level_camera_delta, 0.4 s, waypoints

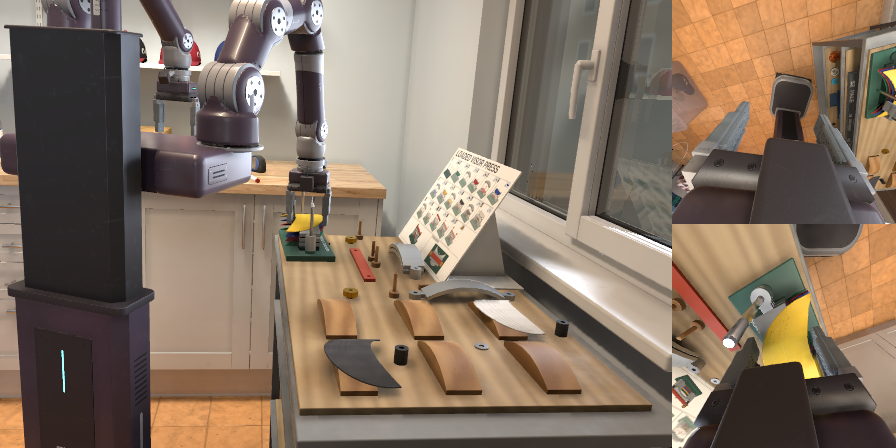R -49 357 1499, 1 100 0, -99 1 13, 78. L -406 165 1621, 0 100 0, 96 0 -30, 94. Base. Camera 455, 1 24 97, 100 -6 0

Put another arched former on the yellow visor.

R506450499499499501500 L500500500 B500500500
